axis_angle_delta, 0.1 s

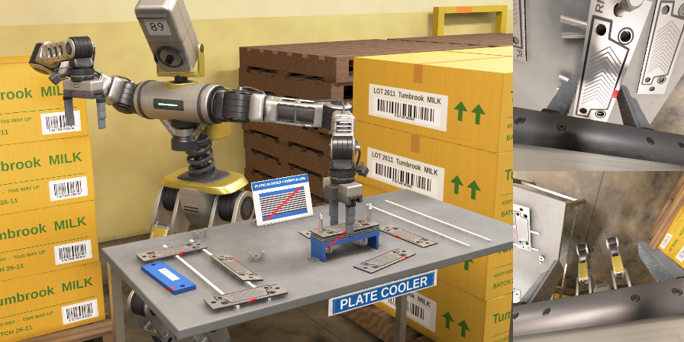R 398 -69 328, 0 0 -100, 0 -100 0, 110. L 205 632 79, 0 0 -100, 50 87 0, 57. Base. Camera 1738 1299 658, -83 -50 -25, -51 86 -2

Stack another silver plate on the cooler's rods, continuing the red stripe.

right position: 0.0 0.0 0.0
left position: 0.0 0.0 -0.3; rotation: 0.18 -0.86 -0.48 0.1; gripper: 7.4
base: 0.0 0.0 0.0
